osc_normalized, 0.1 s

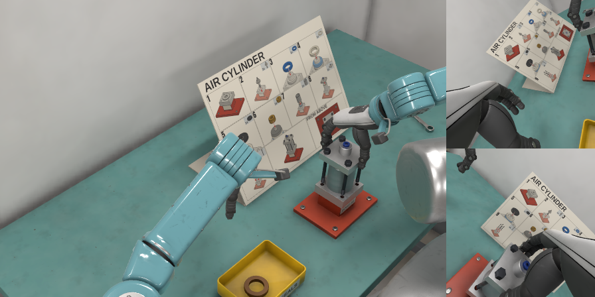R 514 -100 163, 0 0 -100, 97 23 0, 70, tips 15 4 125, 24 89 126, 6 89 125. L 526 189 172, 0 0 -100, -96 28 0, 57, tips 15 -10 124, 21 -83 126, 4 -83 125. Base. Camera -159 616 1005, 64 -40 -66, -52 -85 0

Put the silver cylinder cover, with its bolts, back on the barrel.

[0.000, 0.002, -0.012, 0.000, 0.000, 0.000, -0.14, 0.000, 0.000, 0.000, 0.000, 0.000, 0.000, 0.000, 0.000, 0.000, 0.000, 0.000, 0.000, 0.000, 0.000, 0.000, -0.21, 0.000, 0.000, 0.000, 0.000, 0.000, 0.000, 0.000, 0.000, 0.000, 0.000, 0.000, 0.000]
